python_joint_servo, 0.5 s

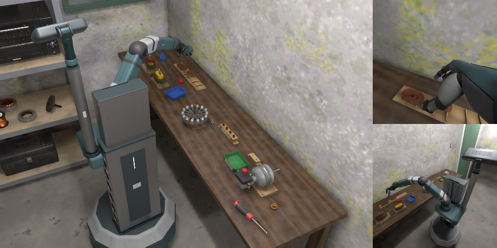R joints 63 39 73 19 46, 435 -652 938, 53 -9 -84, -14 -99 2, 47, tips 15 4 124, 15 89 125, 6 44 74. Torso joints 478. Base. Camera -1374 420 2035, 67 -40 -63, -51 -86 0
arm.servo_j([1.095, 0.674, 1.283, 0.336, 0.802])
arm.gripper.move(0.047)
arm.move_thumb(0.015, 0.004, 0.124)
arm.move_index(0.015, 0.089, 0.125)
arm.move_middle(0.006, 0.044, 0.074)
torso.move(0.478)
base.move(0.000, 0.000, 0.000)

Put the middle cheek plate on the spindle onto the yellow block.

arm.servo_j([1.104, 0.715, 1.232, 0.337, 0.798])
arm.gripper.move(0.048)
arm.move_middle(0.006, 0.044, 0.073)
